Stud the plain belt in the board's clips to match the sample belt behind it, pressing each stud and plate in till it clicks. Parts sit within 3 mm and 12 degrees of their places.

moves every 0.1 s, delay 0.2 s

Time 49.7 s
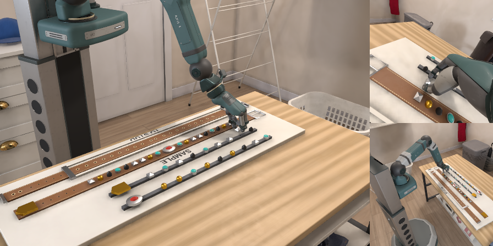C528 R549656537521596518568499426008t516530624i516564625m506544574e478530567

Ri500496500
Rt500502499i500498499
Rt501503499i501497499m500500497
Rt501505499i501495499
R500495500m500500497
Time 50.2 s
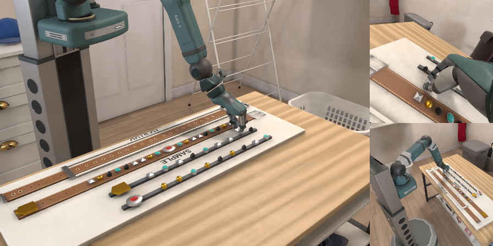C528 R549656537521596518568499426004t515533625i515561625m506544574e478530567

R499489500m500500497
R497486503500501499500
R493485508501501499500
R486488518502501498500
R479492526502501498500
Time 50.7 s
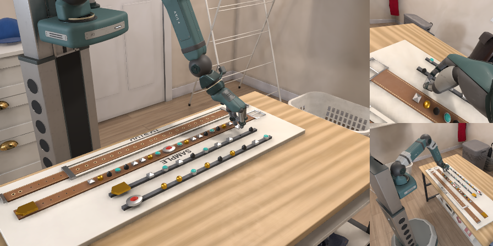C528 R549652538522596518567499426004t515533625i516560626m506544570e477526567

R473496533502500498500
R470499536502500498500
R472501535503500498500
R476502531503500498500
R484503522502500498500
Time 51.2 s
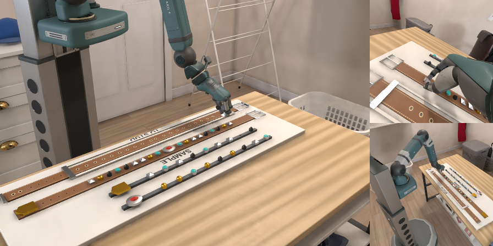C528 R536648552526594521567499425004t515533625i516560626m506544570e475517572

R491504513
R496507506501500499500
R499509502
R500507501
hold
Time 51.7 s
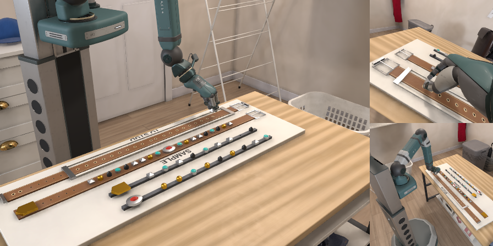C528 R528650562529593524566499425004t515533625i516560626m506544570e476516575

hold
hold
R500504499
R500508500
R500507500
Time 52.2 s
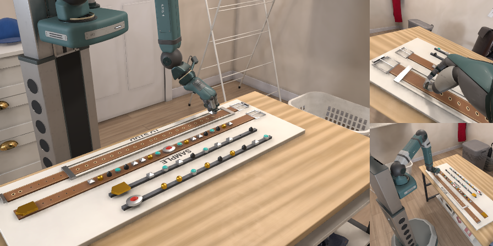C528 R528652562529593524566499425004t515533625i516560626m506544570e477518575

R500504500
hold
Rt500504499i500497499m500500499
Rt500501500i500499500
Rt500499500i500501500m500500501
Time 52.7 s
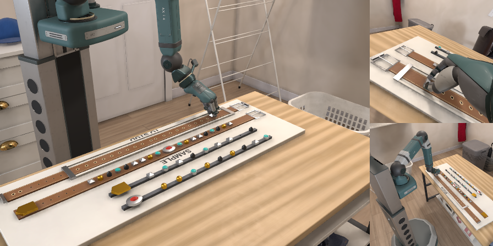C528 R528654562529593524566499425004t515533625i516560626m506544569e478520575

Rt500497500i500503500m500500501
Rt500495500i500505500
Rt500494500i499507500m500500502
Rt500496500i499504500
Rm500500502
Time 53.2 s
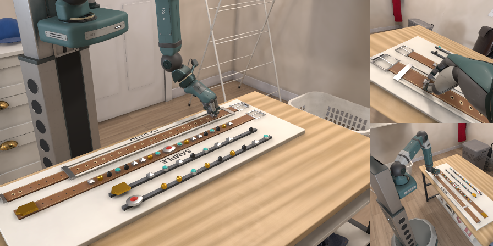C528 R528654562529593524566499425010t515529625i516564626m507544570e478520575

Rm500500502
hold
Rm500500502
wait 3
R500499500
R500495500
R500491499500500501500t500501499i500499499
R501488495499499502500
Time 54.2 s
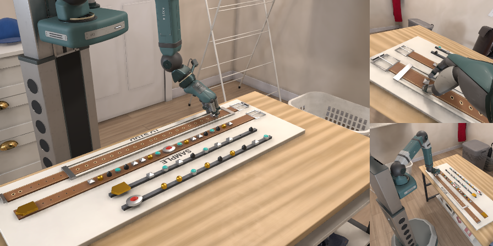C528 R528654562529593524566499425014t515526625i515567626m507544574e478520575

R502488489498498503500
R504490479496498504500
R507493467496499504500
R508496458496500505500
R508499452495500505500
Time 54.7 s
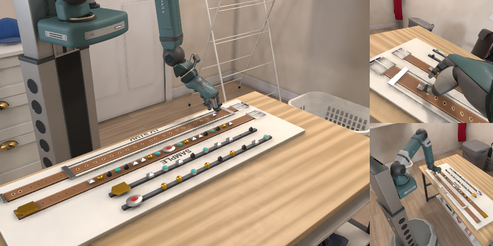C528 R529649557525595521568499427012t515528624i515566625m507544574e475515573

R508499450495499505500
R508499450495499505500
R508499450495498505500
R508499450495498505500
R508499449495497505500
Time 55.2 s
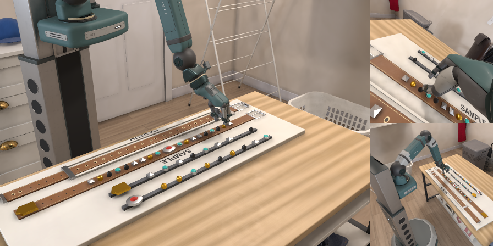C528 R534648532515598513569499427012t515528624i515566625m507544574e471518564

R508500450495497505500
R507502455495496504500
R506503462494495504500
R504505474495495503500
R502507485496496502500
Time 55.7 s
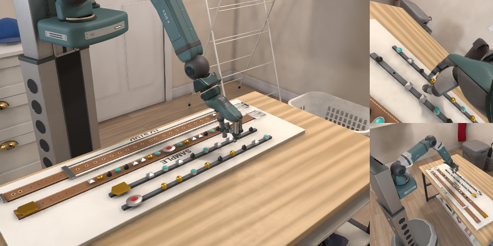C528 R539648506505600505573500431012t515528624i515566625m507544574e469528554

R500505493498497501500
R500503498
R500501499500500500500
hold
hold
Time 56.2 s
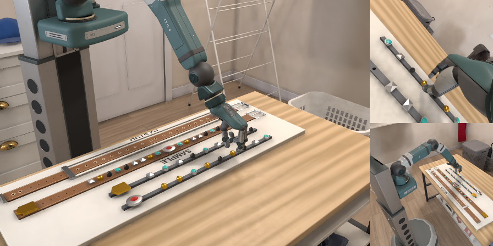C528 R540651498501600499577499436012t515528624i515566625m507544574e469534552

hold
R500505500
R500510500
R500511501
R500507500
